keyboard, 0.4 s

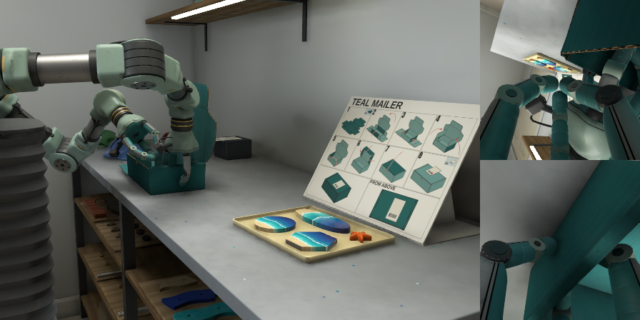R -166 299 1344, -5 99 12, -45 -13 88, 6, tips 0 -12 142, 6 8 139, -7 8 139. L -230 219 1300, 62 56 -55, 11 63 77, 5, tips 0 8 147, 9 -5 147, -11 -6 147. Base. Camera 330, 0 18 98, 100 0 0

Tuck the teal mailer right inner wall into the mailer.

R> x6 L> f22 x5 thumb 0 -2 0 index -3 2 0 middle 4 2 0
